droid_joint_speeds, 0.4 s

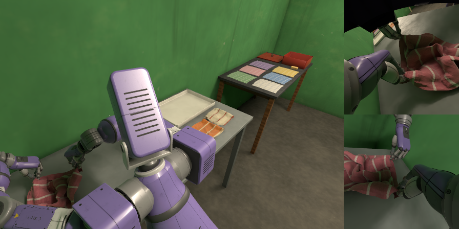R joints 116 17 -83 110 51 -85 65, 495 82 960, 6 -5 -100, 90 44 4, 0, tips 16 39 125, 22 51 125, 8 49 126, -12 47 122. L joints 109 38 -67 52 113 -93 -92, 597 228 929, 8 -6 -100, 25 97 -4, 0, tips 14 -39 125, 22 -50 126, 5 -43 124, -13 -47 122. Torso joints 374. Base. Camera -235 310 1702, 52 -65 -56, -76 -65 5

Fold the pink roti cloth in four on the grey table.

[0.17, 0.30, 0.11, -0.07, 0.37, 0.40, -0.94, 0.99, 0.000, 0.000, 0.000, 0.000, 0.000, 0.000, 0.000, 0.000, 0.000, 0.000, 0.000, 0.000, 0.06, 0.23, 0.14, 0.48, 0.03, 0.18, 0.38, 1.00, 0.000, 0.000, 0.000, 0.000, 0.000, 0.000, 0.000, 0.000, 0.000, 0.000, 0.000, 0.000, 0.003, 0.000, 0.000, 0.000]
